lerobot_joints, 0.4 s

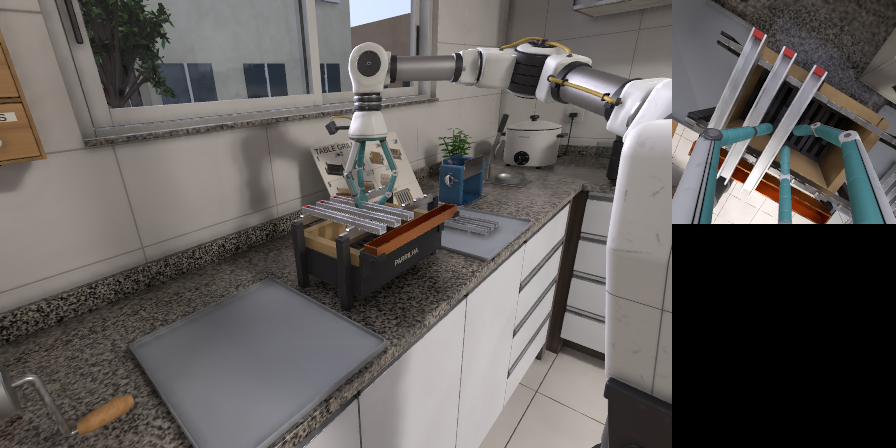R joints 112 29 -99 82 -71 91 -46, 558 -42 177, -1 6 -100, 14 -99 -6, 34, tips 0 -26 199, 18 12 199, -18 12 199. Torso joints 339. Base. Camera -21 456 421, 77 -54 -35, -59 -80 -7
{"j1.pos": 111.8, "j2.pos": 28.5, "j3.pos": -98.8, "j4.pos": 81.7, "j5.pos": -71.0, "j6.pos": 90.8, "j7.pos": -45.9, "grip.pos": 19, "thumb_x.pos": 0.0, "thumb_y.pos": -26.5, "thumb_z.pos": 199.4, "index_x.pos": 18.0, "index_y.pos": 11.9, "index_z.pos": 198.7, "middle_x.pos": -17.6, "middle_y.pos": 12.5, "middle_z.pos": 198.9, "t1.pos": 339.1, "forward.pos": 0.0, "left.pos": 0.0, "turn_left.pos": 0.0}

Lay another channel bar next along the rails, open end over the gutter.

{"j1.pos": 113.0, "j2.pos": 28.5, "j3.pos": -98.2, "j4.pos": 80.8, "j5.pos": -70.2, "j6.pos": 92.4, "j7.pos": -46.4, "grip.pos": 21, "thumb_x.pos": 0.0, "thumb_y.pos": -24.4, "thumb_z.pos": 199.3, "index_x.pos": 20.3, "index_y.pos": 12.6, "index_z.pos": 198.9, "middle_x.pos": -21.1, "middle_y.pos": 12.4, "middle_z.pos": 199.1, "t1.pos": 339.1, "forward.pos": 0.0, "left.pos": -0.2, "turn_left.pos": 0.0}
